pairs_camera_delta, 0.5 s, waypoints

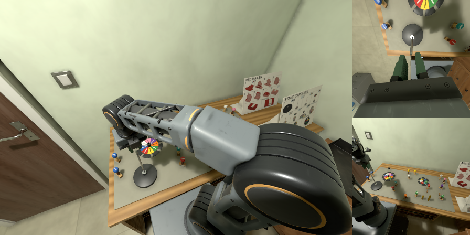R -161 108 468, -8 66 75, 85 -35 40, 20. Base. Camera 674, 0 -75 -66

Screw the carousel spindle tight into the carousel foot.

position x=+1 y=+4 z=+9 rotation rx=-6.8 ry=-2.1 rz=-8.5 | base forward=+0 left=+0 turn_left=+0.0
